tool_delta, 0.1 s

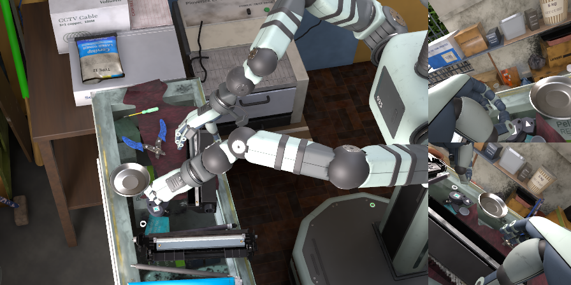R 0 1418 1039, 2 97 -25, -100 0 -5, 81, tips 13 -11 103, 17 89 104, 3 89 106, -10 90 103. L -100 1420 906, -32 90 31, 81 8 58, 0, tips 14 -30 91, 16 -44 92, 6 -37 62, -8 -34 55. Camera 1500, 2 80 59, 100 -2 0

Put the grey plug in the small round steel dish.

R496499494t500500499i500500501m500501500r500500500 L500500500500500500503t500504500i499492500m500500500r500500500
